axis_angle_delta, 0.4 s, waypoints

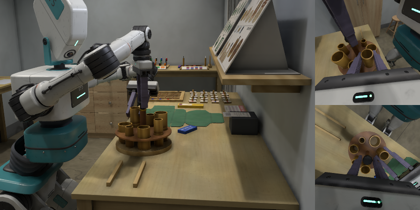R 393 -14 172, 0 0 -100, -37 93 0, 44. L 351 38 119, -14 -81 -57, -98 17 0, 42. Base. Camera 579 -1248 458, -10 97 -23, 99 10 -2

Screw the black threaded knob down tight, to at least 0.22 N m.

right position: 0.0 0.0 0.0; rotation: 0.00 0.00 1.00 39.6
left position: 0.0 0.0 0.0; gripper: 3.9
